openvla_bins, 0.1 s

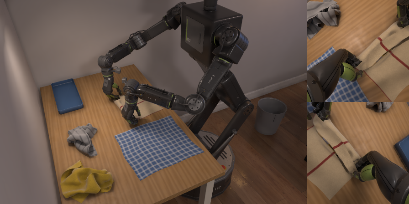R -203 -40 1491, 50 43 75, -48 86 -18, 5, tips 15 35 125, 21 56 126, 4 55 126, -13 58 122, -28 61 109. L -90 75 1331, 49 43 76, 77 -62 -15, 13, tips 15 -31 124, 21 -59 125, 4 -58 126, -12 -57 122, -28 -60 109. Base. Camera 1672, -4 -80 -60

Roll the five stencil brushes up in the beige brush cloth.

128 128 128 128 128 128 0 128 129 128 128 127 128 128 127 128 128 127 128 129 127 128 127 128 128 128 128 128 13 128 127 128 128 129 128 128 129 128 128 130 128 128 129 128 128 128 128
